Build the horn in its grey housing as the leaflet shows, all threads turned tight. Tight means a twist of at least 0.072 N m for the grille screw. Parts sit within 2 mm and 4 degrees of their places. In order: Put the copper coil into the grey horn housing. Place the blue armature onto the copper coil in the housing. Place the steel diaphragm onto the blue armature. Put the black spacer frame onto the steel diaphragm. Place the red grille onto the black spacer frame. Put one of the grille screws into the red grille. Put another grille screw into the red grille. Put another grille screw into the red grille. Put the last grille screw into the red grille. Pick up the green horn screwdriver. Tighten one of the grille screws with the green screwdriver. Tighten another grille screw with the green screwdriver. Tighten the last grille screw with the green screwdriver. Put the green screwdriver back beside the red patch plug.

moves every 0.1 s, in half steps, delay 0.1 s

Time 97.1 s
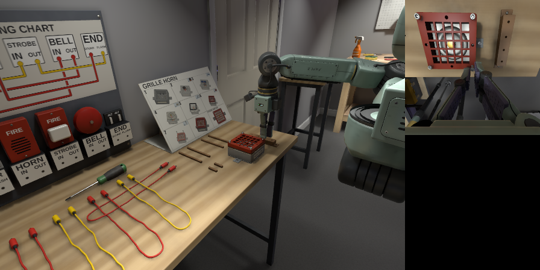C526 R555590437501600501566499575008e640542411

R500512500
R500510500
hold
hold
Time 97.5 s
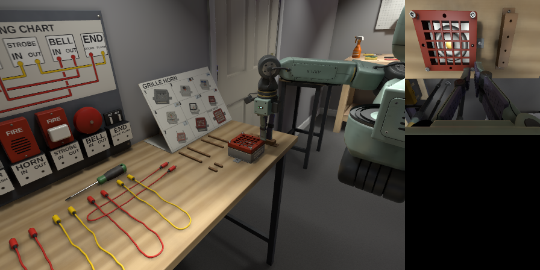C526 R555592437501600501566499575008e640543411

hold
R497500499500544500500
R497500497500588500500
R495500498500608500500
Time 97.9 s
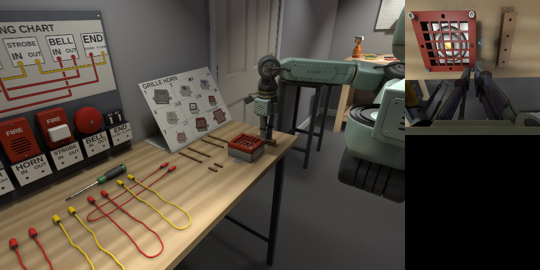C526 R555592437502600500579498561008e639540411

R495502498500612500500e496464489
R494500500500614500500
R494500500501610502500e497492499
R494500502500612500500e498498501
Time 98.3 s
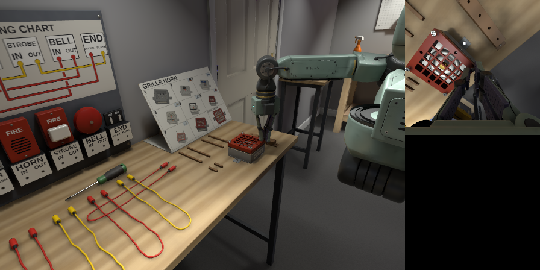C526 R553593437502600499599498487008e638534409

R495502504500612500500e499514507
R495500504500612500500e496500501
R498500505500612500500
R500500504500610500500e499492498
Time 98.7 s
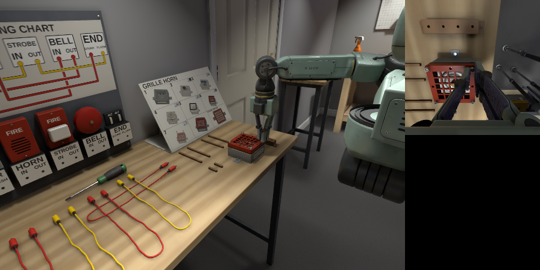C526 R552593437500600499553499416008e638533409

R500500504500606500500e500498500
R500500504500570500500
R501500502
R500500500500506500500
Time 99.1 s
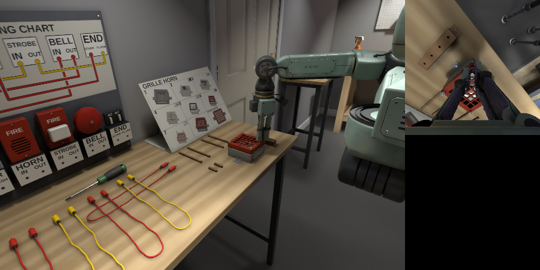C526 R552593438499600499506499400008e638532409

hold
hold
R502500499500500500510
R502500499500500500509
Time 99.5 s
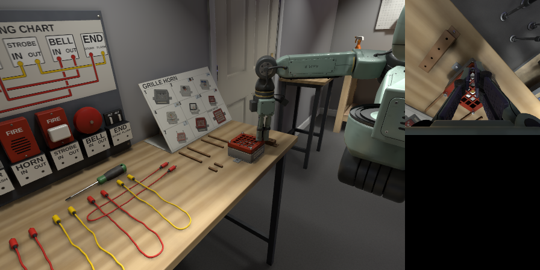C526 R552593438499600499505499400008e638532409

hold
hold
hold
hold
R498484501500498500500
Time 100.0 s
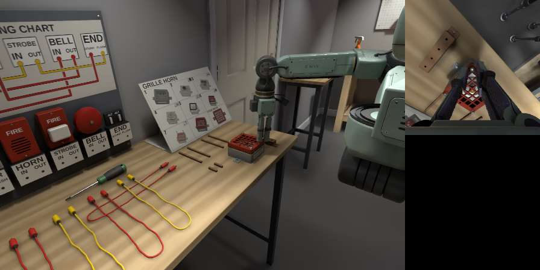C526 R552593438499600499505499400017e638532409

R490468497501494504500
R459468488504486509500
R424480477507480512528
R399490469508476514500e453506538
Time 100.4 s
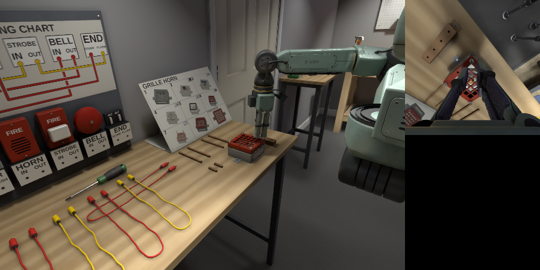C526 R542587435493600502516503401019e635531410

R394492467510474515500e447508539
R392494466511474517500
R390494467511474517500
R390492467511474517500
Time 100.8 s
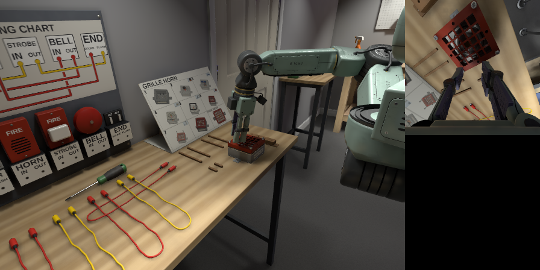C526 R519586428482598507533513406045e622531418

R392492468513476516500
R390492467515476516500
R390494467514476514500e422500527
R387494465515474516500
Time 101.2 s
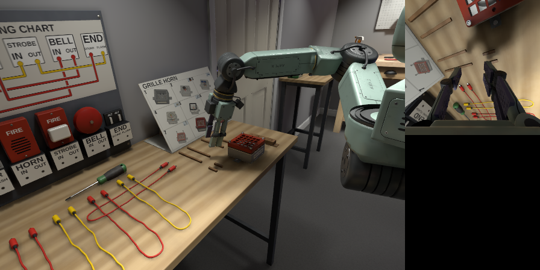C526 R500584422472595512545524414045e607530424

R390494468517476515500e416520527
R392492468517476515500e413530526
R390492467517476515500e408524517
R390494468519476514500
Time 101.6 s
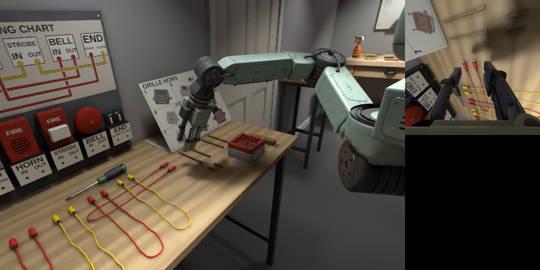C526 R477583415460590516556538426045e588534428

R390492468520478513500
R390492468520478513500e406524501
R393494470520478513500e408536500
R396500477520478512500
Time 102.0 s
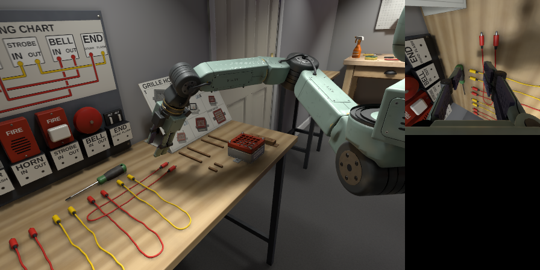C526 R454582408450584521563552442045e569537428

R407504488516482509500
R422512499499490496500
R436518506479498480500
R445524513468504470500
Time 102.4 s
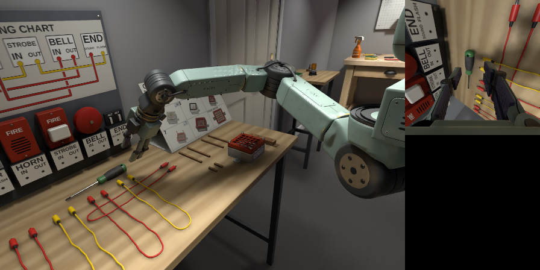C526 R438584407451586517569550447045e553540425

R448526516465506467500
R452528519465506467500
R452528521468506468500
R458528519473506470500
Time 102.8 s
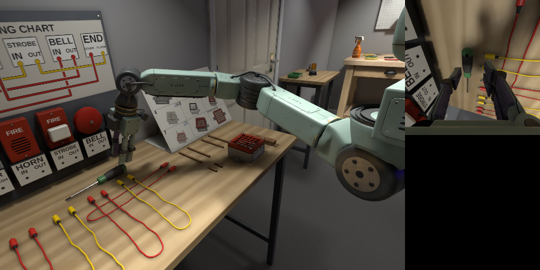C526 R428589410474596495575517436045e532546415

R466522518479506474500
R477514513487504484500
R490506506495502493500
hold
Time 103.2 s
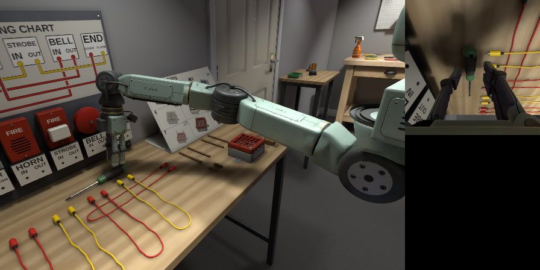C526 R422593412487598484575499434045e517549402

hold
hold
hold
hold
R497510503500504500500
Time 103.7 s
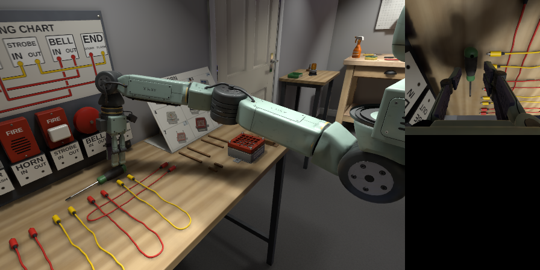C526 R423592412486598485575500434045e518549402

R493520505
R493532503500504500500
R496534501
R500534500
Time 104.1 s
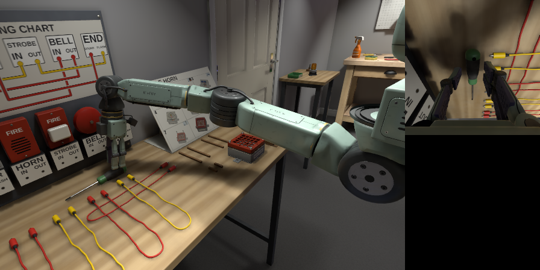C526 R422599413486598485573500432045e517551402

R501534502
R500530500
R499526498
R499514498
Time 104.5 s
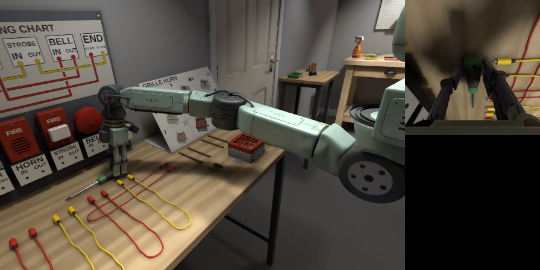C526 R422604413486598485573500432045e518554404

hold
R500500500
R500500500500500500483
hold
hold
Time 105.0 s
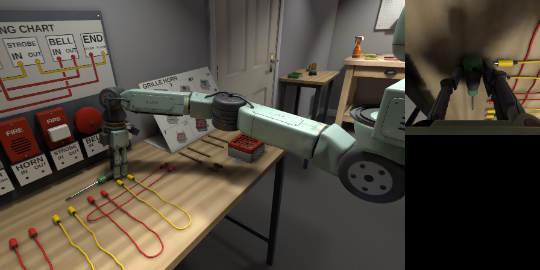C526 R422605413486598485573500432044e518555404

hold
hold
hold
hold
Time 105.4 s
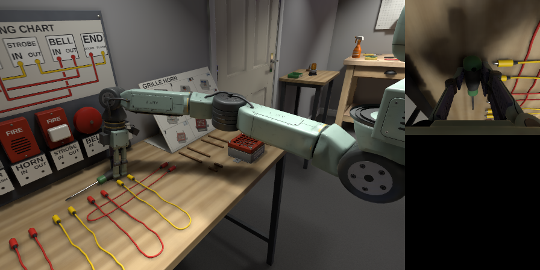C526 R422605413486598485573500432033e518555404

R500500500500500500494
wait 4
R502482499
R506462500501498502500
R524442495504488511500
R546436492510474520500
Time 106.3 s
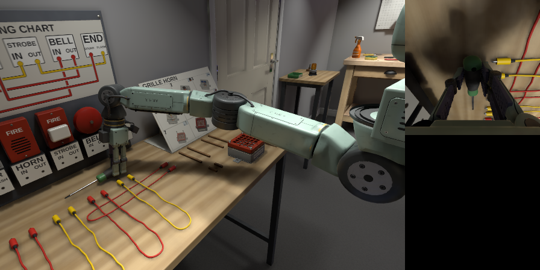C526 R422600413485598486574501433033e521552407

R569432490515464526500e623458587
R582432484518458529500e631462579
R588430482523456530500
R588430482525454531500
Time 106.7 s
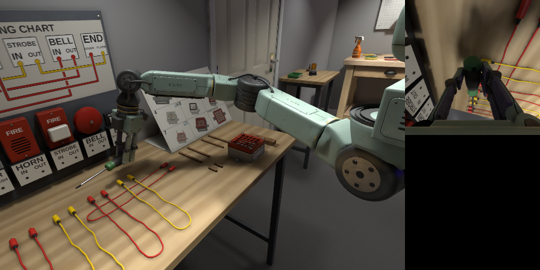C526 R436587410470595492586524455033e547544423

R588430482526456528500
R588430484531458529500
R587430485533458528500
R587432485536458526500
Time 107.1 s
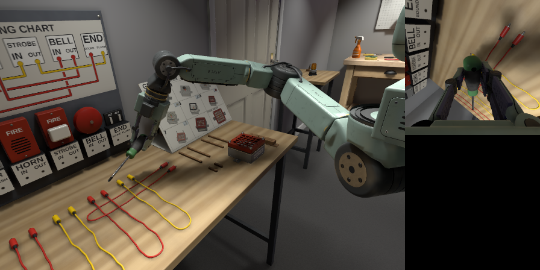C526 R454572407452587500587548489033e572539429

R587434491538460526500
R592436498542462524500e616514503
R595442507545462525500
R595448518548462524500
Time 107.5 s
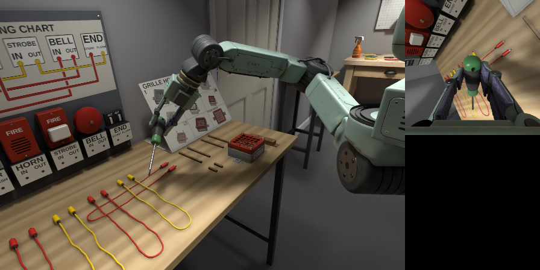C526 R472559405436576507575560528033e596542430

R596452530553464524500
R598458540555466523500
R597466549556470521500
R595472559556472521500
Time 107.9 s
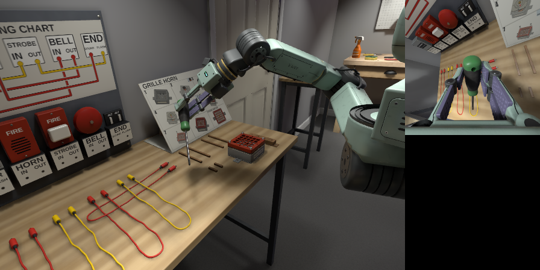C526 R492550411421560515553553566033e621555426

R588478564555476519500
R590482569556480516500
R588484568556484516500
R585488567555486514500
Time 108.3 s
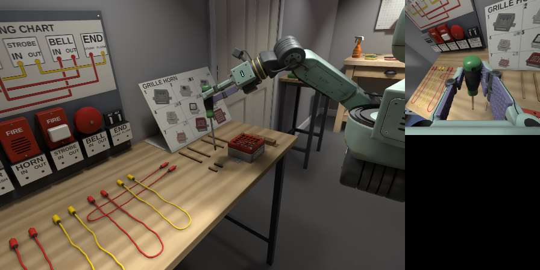C526 R511546424412542522536528589033e639576415

R571496558548488513500
R554508543538492509500
R531522524523496504500
R513530512
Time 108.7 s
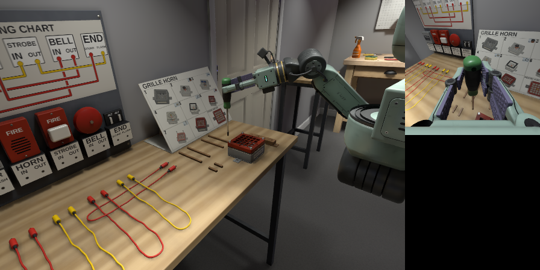C526 R524546434407527526528502596033e644594405

R503522503
R500508500
hold
hold
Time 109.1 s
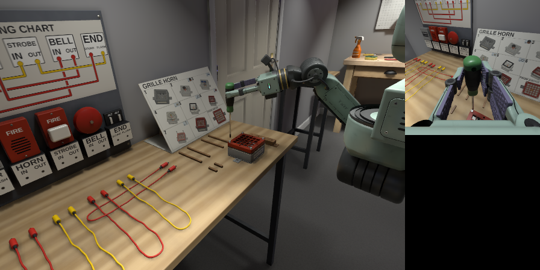C526 R525549435407527526527500596033e644597404

R499502498
R499506498501500502500
R500510496
R500512496
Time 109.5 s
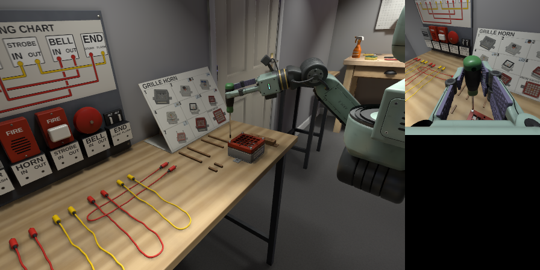C526 R525550435407526527528500596033e644599403

R501512497
R500510500
R500510500
R500510500
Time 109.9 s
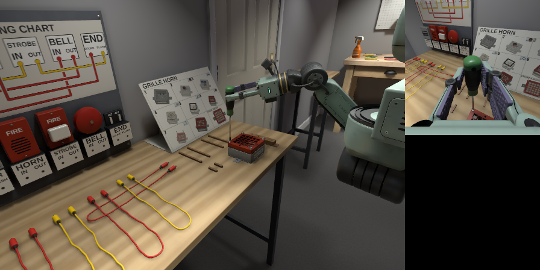C526 R525553435407526527527500596033e644601402

R500500500500500500500
hold
hold
hold
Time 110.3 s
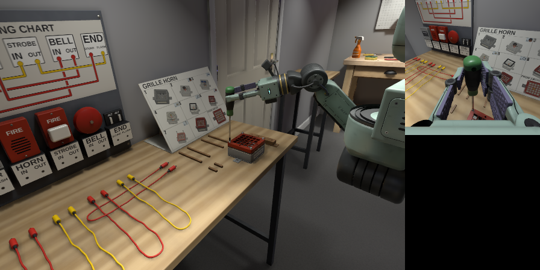C526 R525553435407525527527500596033e643601402

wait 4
R500502500
R500504500499500496500
R500506500496500489500
R500506500493500477500
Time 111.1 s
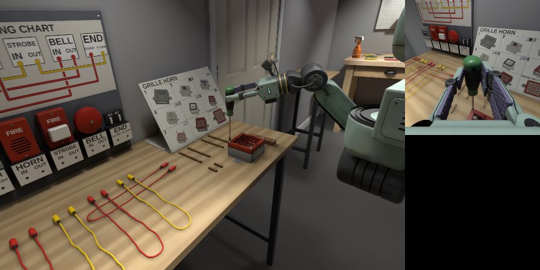C526 R525553434408529526527500596033e644600403

R498504501490500465500
R496506501488500460500
R496506501488500460500
R498508501488500460500
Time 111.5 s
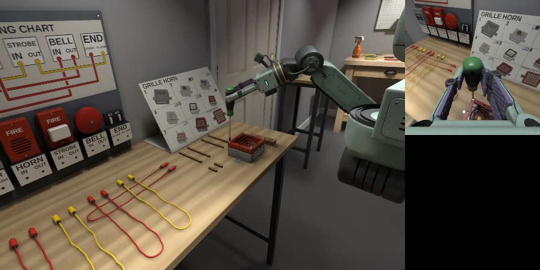C526 R525552435417551524527500596032e644579410

R497508499487502458500
R496508500487500458500
R496510500487500456500
R496510501487500458500
